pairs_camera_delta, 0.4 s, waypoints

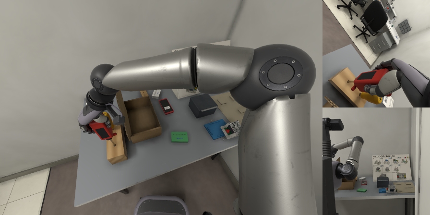R -205 68 411, 4 53 84, -95 29 -14, 36, tips 14 14 105, 18 63 105, 4 63 106, -10 62 101. Base. Head 2 50. Camera 587, 0 -65 -76

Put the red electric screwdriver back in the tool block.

position x=+0 y=+26 z=+30 rotation rx=+0.7 ry=-0.4 rz=+0.4 grip=-15 thumb thumb_x=-1 thumb_y=+29 thumb_z=-9 index index_x=+0 index_y=-16 index_z=-4 middle middle_x=+0 middle_y=-9 middle_z=-3 ring ring_x=-1 ring_y=-5 ring_z=-1 | base forward=+0 left=+0 turn_left=+0.0
